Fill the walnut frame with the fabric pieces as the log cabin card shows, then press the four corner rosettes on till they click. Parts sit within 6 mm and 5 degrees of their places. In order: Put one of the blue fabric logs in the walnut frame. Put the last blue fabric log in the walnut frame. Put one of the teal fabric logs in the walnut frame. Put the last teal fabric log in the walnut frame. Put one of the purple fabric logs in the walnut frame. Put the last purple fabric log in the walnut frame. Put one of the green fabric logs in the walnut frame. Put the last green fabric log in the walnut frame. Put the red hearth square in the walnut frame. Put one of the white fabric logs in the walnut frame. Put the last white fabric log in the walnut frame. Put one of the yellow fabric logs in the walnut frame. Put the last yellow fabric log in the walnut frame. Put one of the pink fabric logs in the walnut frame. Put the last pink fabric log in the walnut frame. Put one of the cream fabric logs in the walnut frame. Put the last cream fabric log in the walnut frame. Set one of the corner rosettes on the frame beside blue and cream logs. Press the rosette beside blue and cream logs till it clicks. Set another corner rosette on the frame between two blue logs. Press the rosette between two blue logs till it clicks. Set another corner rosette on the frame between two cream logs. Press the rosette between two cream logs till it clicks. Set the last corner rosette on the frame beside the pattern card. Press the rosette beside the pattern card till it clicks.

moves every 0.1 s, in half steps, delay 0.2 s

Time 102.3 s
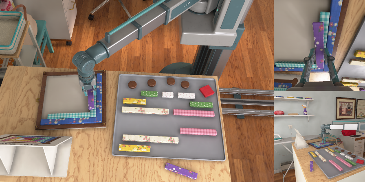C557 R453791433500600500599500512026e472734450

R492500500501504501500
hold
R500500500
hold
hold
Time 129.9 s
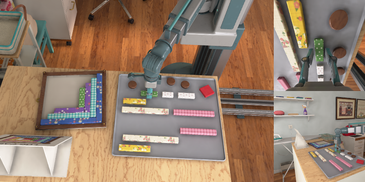C557 R525799440500600500504500600036e537740462

hold
R500496500500500500490
R500480500500500500490
R496460499500500500490
R470442494500498500500
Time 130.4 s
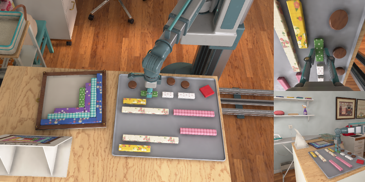C557 R525799440500600500504500600026e537740462

R439434490
R403448482500496500500
R380470478
R364490474500496500500
R360500473500496500500
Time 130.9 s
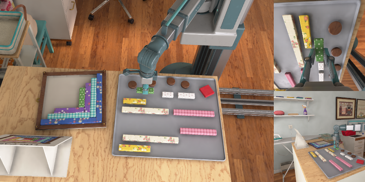C557 R517789438500600500503500600026e530732460

R359504474500496500500
R359506474501496501500
R359508474501496501500
R357508473500496503500
R357508473499496501500
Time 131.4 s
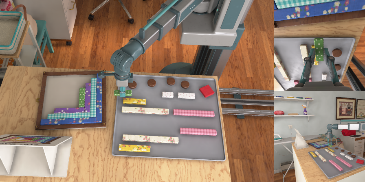C557 R493788434501600500501500600026e505731453

R359506474499496501500
R359508474500496500500
R359508474500496500500
R357508473500496500500
R361508474499496501500
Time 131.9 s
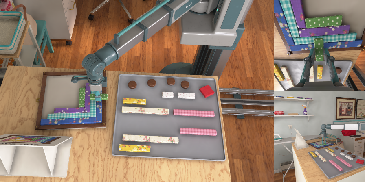C557 R464789428500600500498500600026e479732446

R373506476500496503500
R391506480
R421504485501498501500
R451502491500498500500
R477500495
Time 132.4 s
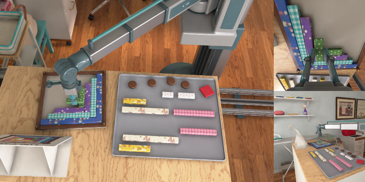C557 R435791423500600500495500600026e454734440

hold
R497500500
hold
hold
hold
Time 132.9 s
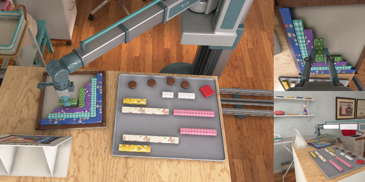C557 R429791422500600500494500600026e448734438

hold
R501512499
R503524497
R505532494
R508530494
R507522495
R506514497
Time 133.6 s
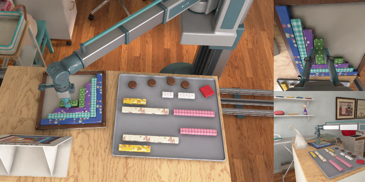C557 R429795421500600500494500600026e448737438

R503508497
hold
hold
hold
R500500500500500500510
hold
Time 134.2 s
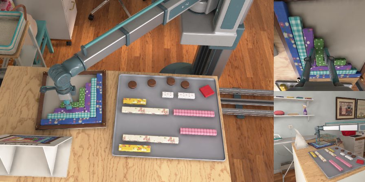C557 R430797421500600500494500600026e449739437

hold
hold
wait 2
R500498500
R507482501
R519462503500498500500
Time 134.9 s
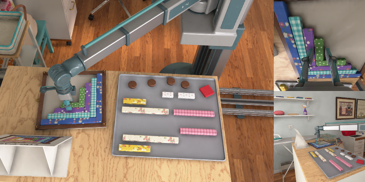C557 R430797421500600500494500600036e449739437

R553454507500496500500
R590456514500494500504
R624472518500492500500
R641486523500490500506
R647498523500488500500
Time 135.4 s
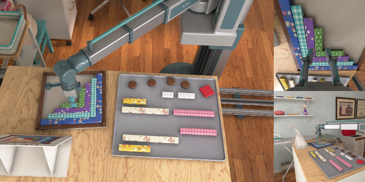C557 R436791422500600500492500600037e455734438

R650502522500488500500
R650504522500490500500
R650504522500490500504
R650506522501490499500
R650506522501490499503
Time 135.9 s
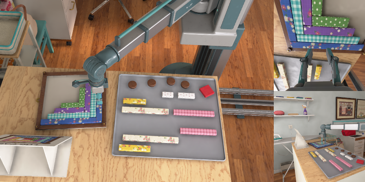C557 R465790426499600500485500599043e483733444

R650506522500490497500
R650504522499488499500
R650504522499488499500
R650504522500488500505
R650504522501490499500
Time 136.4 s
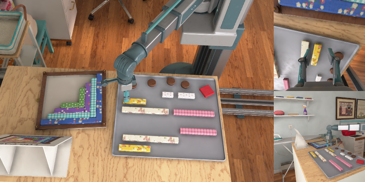C557 R496791430500600500478500598050e510734450

R651504524501490499500
R651504524501490499500
R651504524499490499504
R650504522499490499500
R650504522499490499503
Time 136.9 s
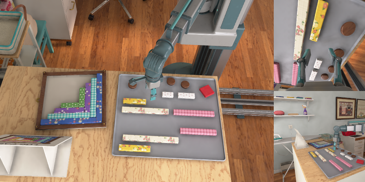C557 R529791435499600500470500595056e538734457

R650504522501488499500
R650504522501488499500
R650506522501488499500
R650506522499490499504
R650504522499490499500
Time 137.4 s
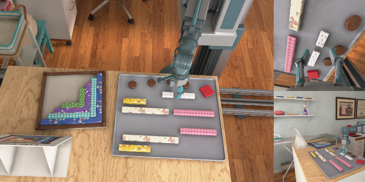C557 R559792440499600500463499593061e563735463

R647504523499490499500
R635504520500490497500
R618504518500492497500
R587502511500494497500
R556502507501496499503
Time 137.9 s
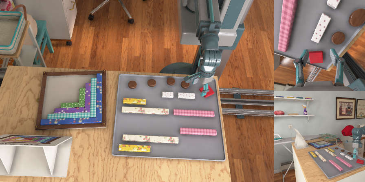C557 R588793444499600500456500590065e588736469

R527500503501498499503
R513500501501498499503
R503500500
hold
hold
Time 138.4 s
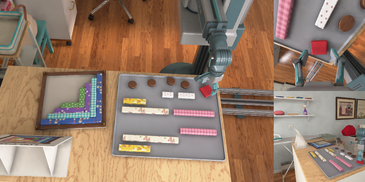C557 R597794445500600500454500589068e597736470

hold
hold
R500516500
R500532500
R500536500
R499530499
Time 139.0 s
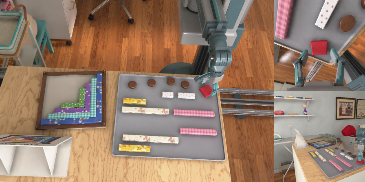C557 R597795445500600500454500589068e596736470

hold
hold
R500502500
R500500500500500500480
hold
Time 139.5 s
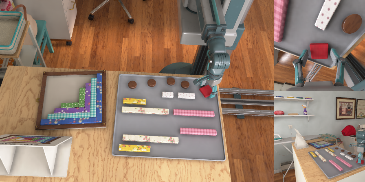C557 R597799445500600500454500589068e596740470

hold
hold
hold
hold
R501498499500500500490
R501480493500500500490
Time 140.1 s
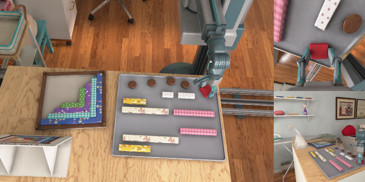C557 R597799445500600500454500589055e596740470

R495458487500500500490
R469436480500502500500
R436430475500504500500
R398444475500508500500
R372466481500510500500
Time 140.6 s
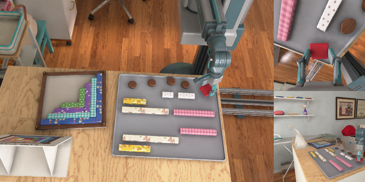C557 R595793443500600500454500589054e595736468

R355488487499512501500
R348498492499512501500
R345504492500510503500
R345506492500510503500
R345506492500510503500
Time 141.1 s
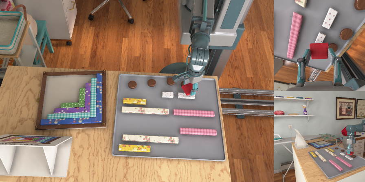C557 R569787440501600500460501592054e576731464

R345506492500512503500
R345506492501512501500
R345506492501512501500
R345506492500512500500
R347506493499510501500
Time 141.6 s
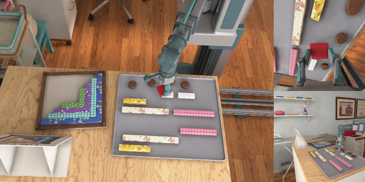C557 R539788438501600500467500595054e551731461

R347506493499510501500
R347506493500510503500
R345506492501512501500
R345506492501512501500
R345506492501512501500
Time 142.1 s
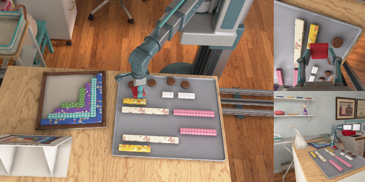C557 R511789437501600500474501597054e524732458

R347504493499510501500
R348504492499510501500
R348504492499512501500
R348506492501512501500
R347506493501512501500
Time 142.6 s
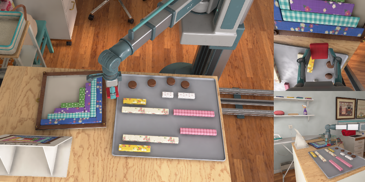C557 R477790435501600500482501598054e496733454

R347506493501510501500
R348504492500510500500
R359504491499510501500
R376504493499510501500
R412504496
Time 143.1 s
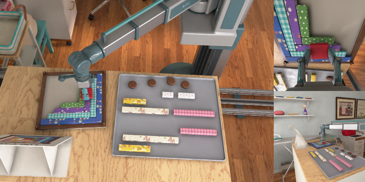C557 R446791433501600500490500599054e468734450

R445502498
R473500500
hold
hold
hold
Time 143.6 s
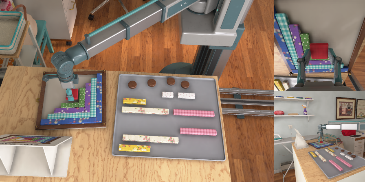C557 R432792433500600500493500600054e451735448

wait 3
R500512497
R501524496
R504532493
R507530493
R507522493
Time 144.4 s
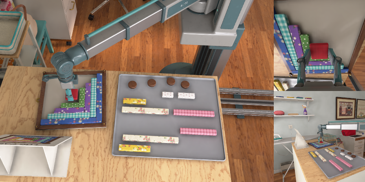C557 R431793432500600500493500600054e451736448

R504516496
R503510497
hold
hold
hold
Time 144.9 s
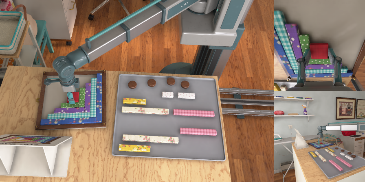C557 R432797431500600500493500600054e452740447

hold
R500500500501500499510
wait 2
R500500500
R501496501
R506480500
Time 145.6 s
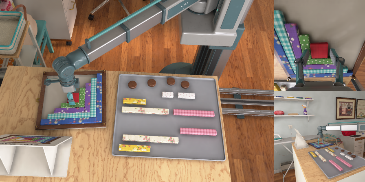C557 R432798431500600500493500600064e452740447

R516464501500502500496
R548452503
R584454506500502500494
R617468508500502500500
R635484509500504500497
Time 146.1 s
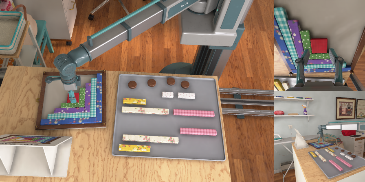C557 R435793431500600500494500600061e454736447

R643498509
R646502511500504500497
R648504510500504500500
R646506511500504500497
R645506510500504500500
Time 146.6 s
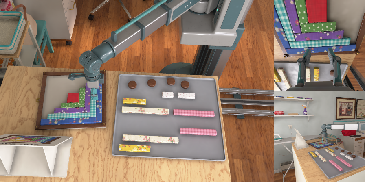C557 R464790433500600500496500600052e478733450

R646506511500504500497
R646506511
R648506510499504499497
R648506510
R648506510500504497497
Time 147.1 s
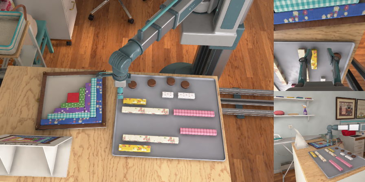C557 R490791435499600500499500600047e506734454

R646504511
R645504510501504499497
R645504510
R645506510500504500500
R632506509
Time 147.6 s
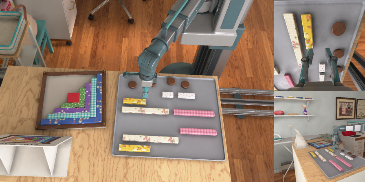C557 R522792437500600500502500600038e532735458

R614504509499504499500
R581502506
R551502503500502497497
R526502502
hold
